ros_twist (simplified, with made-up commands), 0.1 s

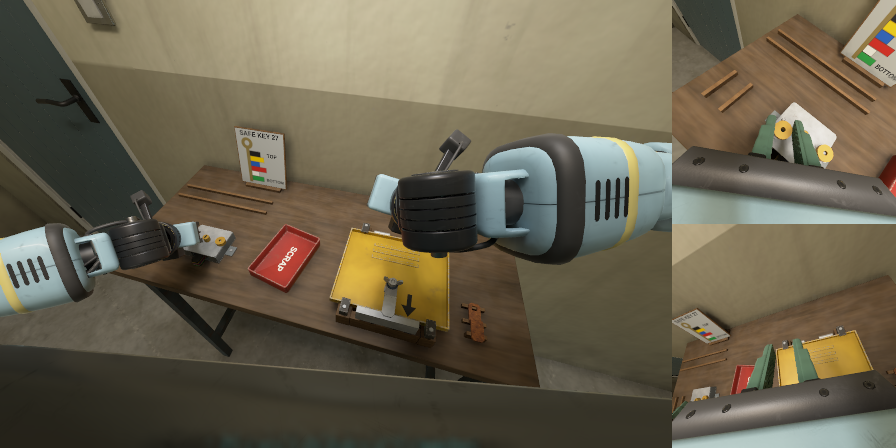R 461 -78 1101, 76 0 -65, -16 -97 -19, 26. L 497 397 919, 67 23 -71, 32 -95 -1, 24. Base. Camera 116 6 1421, 66 5 -75, 7 -100 0

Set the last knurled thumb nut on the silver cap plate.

right_twist: {linear: {x: 0.000, y: 0.000, z: 0.000}, angular: {x: 0.00, y: 0.00, z: 0.00}}
right_gripper: {position: 0.026}
left_twist: {linear: {x: 0.075, y: 0.022, z: -0.017}, angular: {x: 0.00, y: 0.00, z: 0.00}}
left_gripper: {position: 0.000}
cmd_vel: {linear: {x: 0.000, y: 0.000}, angular: {z: 0.00}}
